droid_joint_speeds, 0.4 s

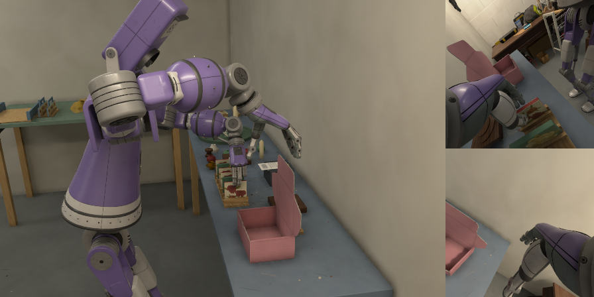R joints 17 114 8 126 92 -57 44, 391 -314 1227, 0 0 -100, 100 0 0, 96, tips 15 -12 123, 21 106 124, 4 106 125, -13 107 122. L joints 41 54 -39 89 96 -75 -76, 397 253 904, 0 0 -100, 1 100 0, 22, tips 15 -28 124, 24 -65 126, 7 -65 125, -10 -40 66. Torso joints 522. Base. Camera 113 -1342 1624, 14 93 -34, 99 -16 -3

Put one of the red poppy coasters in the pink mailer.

[0.00, 0.00, 0.00, 0.00, 0.00, 0.00, 0.00, 0.00, 0.000, 0.000, 0.000, 0.000, 0.000, 0.000, 0.000, 0.000, 0.000, 0.000, 0.000, 0.000, -0.02, -0.03, -0.01, -0.06, -0.02, 0.03, -0.06, 0.77, 0.000, 0.000, 0.000, 0.000, 0.000, 0.000, 0.000, 0.000, 0.000, 0.000, 0.000, 0.000, 0.000, 0.000, 0.000, 0.000]
